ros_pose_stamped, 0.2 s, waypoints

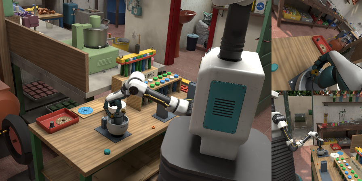R 462 -337 143, 2 1 -100, 100 5 2, 13, tips 15 32 124, 24 59 125, 7 62 125, -10 43 56, -22 42 50. Base. Camera 47 845 881, 22 -87 -43, -96 -28 6
pose: {position: {x: 0.4617, y: -0.3370, z: 0.1434}, orientation: {x: 0.691, y: 0.723, z: 0.009, w: 0.005}}
gripper: {position: 0.0131}
thumb: {thumb_x: 0.0149, thumb_y: 0.0323, thumb_z: 0.1240}
index: {index_x: 0.0240, index_y: 0.0590, index_z: 0.1251}
middle: {middle_x: 0.0068, middle_y: 0.0619, middle_z: 0.1251}
ring: {ring_x: -0.0105, ring_y: 0.0430, ring_z: 0.0561}
little: {little_x: -0.0220, little_y: 0.0420, little_z: 0.0505}
base: {forward: 0.0000, left: 0.0000, turn_left: 0.000}

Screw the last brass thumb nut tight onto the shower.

pose: {position: {x: 0.4624, y: -0.3388, z: 0.1439}, orientation: {x: 0.687, y: 0.726, z: 0.005, w: 0.004}}
gripper: {position: 0.0169}
thumb: {thumb_x: 0.0149, thumb_y: 0.0293, thumb_z: 0.1240}
index: {index_x: 0.0240, index_y: 0.0620, index_z: 0.1251}
middle: {middle_x: 0.0068, middle_y: 0.0639, middle_z: 0.1251}
ring: {ring_x: -0.0107, ring_y: 0.0433, ring_z: 0.0560}
little: {little_x: -0.0216, little_y: 0.0420, little_z: 0.0504}
base: {forward: 0.0001, left: 0.0001, turn_left: 0.000}
